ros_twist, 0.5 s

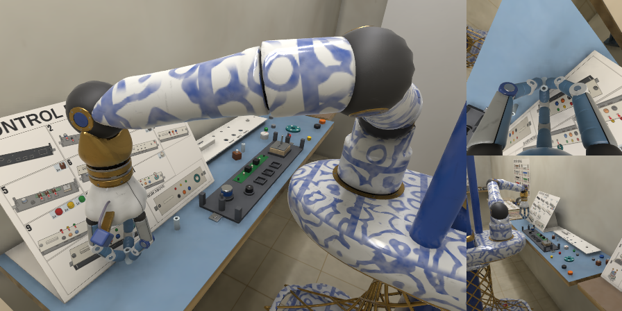R 380 450 53, 0 0 -100, 98 18 0, 8, tips 0 -12 146, 10 6 146, -10 6 146. Base. Camera 56 663 433, 43 -76 -48, -86 -51 3

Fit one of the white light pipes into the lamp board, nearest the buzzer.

twist: {linear: {x: -0.012, y: -0.245, z: 0.059}, angular: {x: -0.01, y: 0.00, z: 0.22}}
gripper: {position: 0.000}
thumb: {thumb_x: 0.000, thumb_y: 0.000, thumb_z: 0.000}
index: {index_x: 0.000, index_y: 0.000, index_z: 0.000}
middle: {middle_x: 0.000, middle_y: 0.000, middle_z: 0.000}
cmd_vel: {linear: {x: 0.000, y: 0.000}, angular: {z: 0.000}}
